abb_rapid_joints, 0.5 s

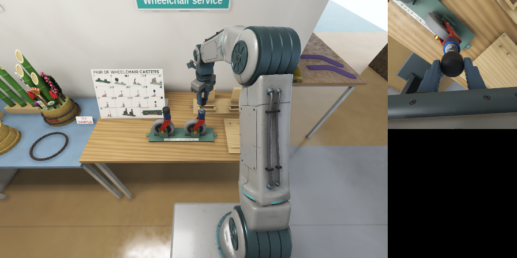R joints -4 33 11 89 -7 59 151, 606 108 268, 0 0 -100, 72 -70 0, 36. Torso joints 602. Base. Head 0 51. Camera -1 150 799, 63 0 -78, 0 -100 0
MoveAbsJ [-3.7,33.3,10.9,88.6,-7.2,58.6,150.8], vmax, fine, tool0;
g_MoveTo 35.6;
Set_torso [601.6];
Set_base [0.0,0.0,0.0];
Set_head [0.0,51.0];

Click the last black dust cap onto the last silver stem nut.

MoveAbsJ [-4.5,36.6,9.8,91.4,-7.6,52.5,151.3], vmax, fine, tool0;
g_MoveTo 0.0;
